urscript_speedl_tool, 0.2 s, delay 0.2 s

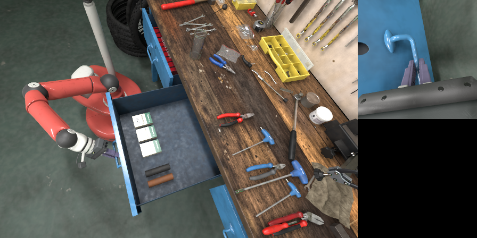R -200 870 208, 77 62 -14, -63 74 -24, 10. Camera 930, 10 90 43, 99 -12 0

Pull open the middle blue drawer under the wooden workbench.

speedl(in_tool([0.000, 0.000, 0.000, 0.00, 0.00, 0.00]), a=5)
rq_move(255)
